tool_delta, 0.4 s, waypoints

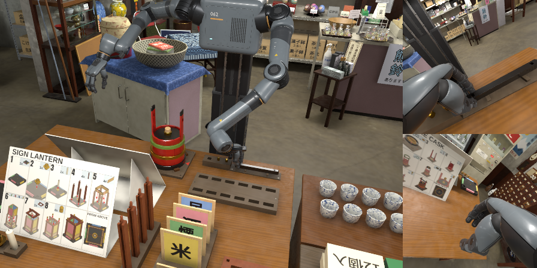R -468 661 1500, 0 100 0, -60 0 -80, 38, tips 17 19 123, 26 74 125, 6 74 124, -13 40 67. L 203 907 1254, 26 96 -1, -27 6 -96, 7, tips 16 -33 123, 24 -57 125, 6 -56 124, -13 -40 59. Base. Camera 938, 2 51 86, 100 -4 0

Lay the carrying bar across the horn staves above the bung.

R500500500500500500501t500500500i500499500m500500500r500500499 L508499467501500497493t505465483i498520491m500516491r500499498 B500500500
